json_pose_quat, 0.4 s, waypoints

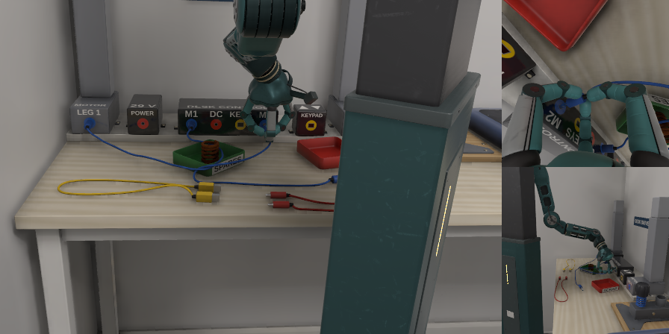R 252 -352 813, 10 -17 -98, 46 88 -11, 11, tips 0 -15 137, 10 6 133, -13 8 138. Base. Camera -233 637 1189, 43 -82 -38, -88 -48 4
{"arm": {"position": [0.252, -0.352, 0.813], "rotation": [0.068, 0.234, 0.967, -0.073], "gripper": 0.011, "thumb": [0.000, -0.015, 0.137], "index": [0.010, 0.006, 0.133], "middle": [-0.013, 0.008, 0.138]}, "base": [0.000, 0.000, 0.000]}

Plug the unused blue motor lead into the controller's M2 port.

{"arm": {"position": [0.252, -0.351, 0.812], "gripper": 0.000, "thumb": [0.000, -0.006, 0.131], "index": [0.002, 0.002, 0.129], "middle": [-0.001, 0.000, 0.128]}}
